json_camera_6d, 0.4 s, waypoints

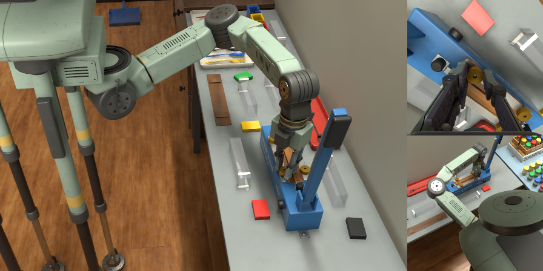R 205 79 1159, 0 76 65, -75 -44 50, 23. Base. Camera 921, 1 -76 -66
{"arm": {"position": [0.205, 0.079, 1.159], "rotation": [-0.665, 0.488, -0.566, -0.747, -0.437, 0.501], "gripper": 0.023}, "base": [0.000, 0.000, 0.000]}

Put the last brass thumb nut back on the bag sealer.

{"arm": {"position": [0.205, 0.080, 1.159], "rotation": [-0.995, -0.070, 0.068, 0.097, -0.649, 0.755], "gripper": 0.014}, "base": [0.000, 0.000, 0.000]}
